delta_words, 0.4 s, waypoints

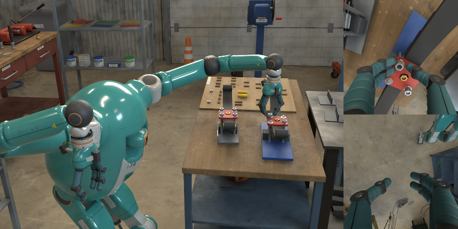R -251 653 950, 0 100 0, 42 0 91, 40, tips 0 -29 145, 12 28 146, -12 28 146. L 413 760 1662, 0 100 0, 96 0 29, 21, tips 0 20 145, 12 -19 146, -12 -19 146. Base. Camera 886, -1 41 91, 100 4 0

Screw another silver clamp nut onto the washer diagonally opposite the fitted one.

R right 0 open 1t500500500i500500500m500500500 L left 2 up 1 away 2 ccw 51 open 1t500500500i500499500m500500500
